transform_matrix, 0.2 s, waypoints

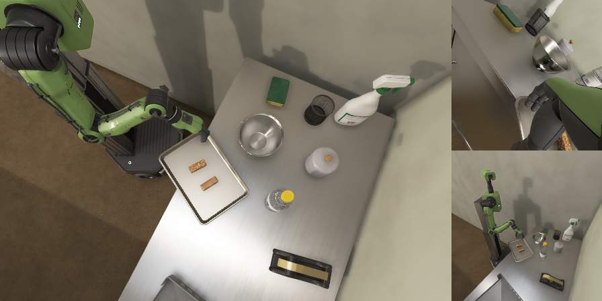R 428 -247 34, -8 -16 -98, 99 -13 -6, 67, tips 15 6 124, 21 88 125, 4 88 125, -12 88 122. Camera 543 -582 1024, 1 26 -97, 100 0 1
matrix: 0.114 0.990 -0.077 0.428 0.979 -0.125 -0.162 -0.247 -0.170 -0.057 -0.984 0.034; gripper: 0.067; thumb: 0.015 0.006 0.124; index: 0.021 0.088 0.125; middle: 0.004 0.088 0.125; ring: -0.012 0.088 0.122

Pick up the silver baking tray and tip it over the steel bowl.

matrix: -0.031 0.999 0.035 0.420 0.965 0.039 -0.259 -0.248 -0.260 0.026 -0.965 0.045; gripper: 0.053; thumb: 0.015 0.018 0.124; index: 0.020 0.081 0.125; middle: 0.004 0.085 0.125; ring: -0.012 0.086 0.122
